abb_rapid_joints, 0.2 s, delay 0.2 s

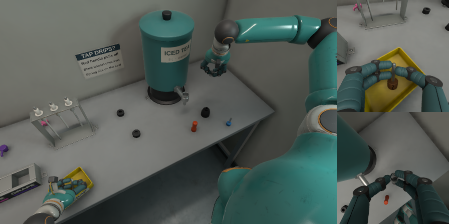R joints 97 94 -72 116 -95 91 9, 462 -397 233, 20 -28 -94, -81 -59 0, 7, tips 0 -12 145, 12 12 146, -12 12 146. L joints 35 51 -16 95 -112 52 -110, 590 262 36, 57 -46 -68, -63 -77 0, 5, tips 0 12 129, 12 -9 131, -12 -9 130. Torso joints 450. Base. Camera 174 204 756, 41 -47 -78, -74 -67 1
T_ROB_R: MoveAbsJ [96.7,93.5,-71.7,116.1,-95.5,91.2,9.2], vmax, fine, tool0;
T_ROB_R: g_MoveTo 7.1;
T_ROB_R: Set_thumb [0.0,-12.1,144.9];
T_ROB_R: Set_index [11.5,12.3,145.7];
T_ROB_R: Set_middle [-11.5,12.0,146.5];
T_ROB_L: MoveAbsJ [35.1,51.4,-16.1,94.6,-112.2,51.8,-109.5], vmax, fine, tool0;
T_ROB_L: g_MoveTo 4.5;
T_ROB_L: Set_thumb [0.0,12.3,128.7];
T_ROB_L: Set_index [11.5,-9.5,131.1];
T_ROB_L: Set_middle [-11.5,-9.2,130.4];
Set_torso [449.7];
Set_base [0.0,0.0,0.0];

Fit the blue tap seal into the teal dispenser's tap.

T_ROB_R: MoveAbsJ [96.8,93.6,-71.6,116.1,-95.4,91.3,9.2], vmax, fine, tool0;
T_ROB_R: g_MoveTo 0.0;
T_ROB_R: Set_thumb [0.0,-6.9,142.9];
T_ROB_R: Set_index [11.5,7.7,144.0];
T_ROB_R: Set_middle [-11.5,6.6,144.6];
T_ROB_L: MoveAbsJ [35.8,52.5,-14.2,97.2,-112.0,54.7,-107.3], vmax, fine, tool0;
T_ROB_L: g_MoveTo 18.2;
T_ROB_L: Set_thumb [0.0,18.3,128.7];
T_ROB_L: Set_index [11.5,-16.5,130.1];
T_ROB_L: Set_middle [-11.5,-16.8,130.9];
